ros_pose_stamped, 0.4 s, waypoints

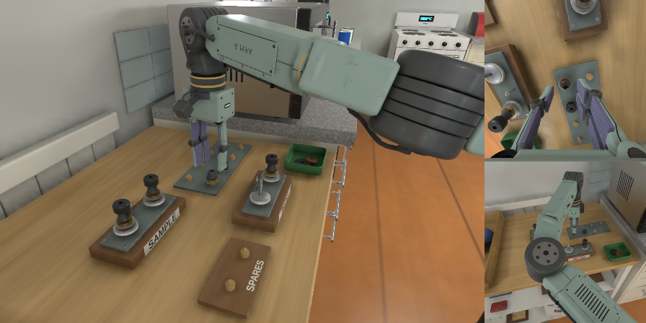R 823 14 69, 0 0 -100, 95 -31 0, 40. Camera 620 544 369, 22 -85 -48, -97 -26 1
pose: {position: {x: 0.8232, y: 0.0135, z: 0.0687}, orientation: {x: -0.808, y: -0.589, z: 0.000, w: 0.001}}
gripper: {position: 0.0403}

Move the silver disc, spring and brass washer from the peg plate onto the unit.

pose: {position: {x: 0.8235, y: 0.0145, z: 0.0287}, orientation: {x: -0.808, y: -0.589, z: 0.000, w: 0.001}}
